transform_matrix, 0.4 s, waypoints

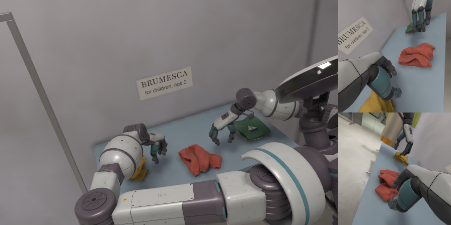R 620 -6 138, 0 -1 -100, 41 91 0, 40, tips 21 28 153, 30 88 155, 6 89 155. L 695 325 142, -1 1 -100, -65 76 1, 46, tips 22 -25 153, 30 -91 155, 6 -92 154. Base. Camera -309 608 1030, 80 -29 -53, -42 -90 -13
right matrix: -0.912 0.410 0.003 0.620 0.410 0.912 -0.005 -0.006 -0.005 -0.004 -1.000 0.138; gripper: 0.040; thumb: 0.021 0.028 0.153; index: 0.030 0.088 0.155; middle: 0.006 0.089 0.155
left matrix: -0.757 -0.653 -0.006 0.695 -0.653 0.757 0.006 0.325 0.000 0.008 -1.000 0.142; gripper: 0.046; thumb: 0.022 -0.025 0.153; index: 0.030 -0.091 0.155; middle: 0.006 -0.092 0.154
base: 0.000 0.000 0.000

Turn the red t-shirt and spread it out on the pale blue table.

right matrix: -0.994 0.110 0.002 0.595 0.110 0.994 -0.005 0.115 -0.003 -0.005 -1.000 0.076
left matrix: -0.756 -0.654 -0.008 0.695 -0.654 0.756 0.005 0.325 0.002 0.009 -1.000 0.141; thumb: 0.022 -0.024 0.153
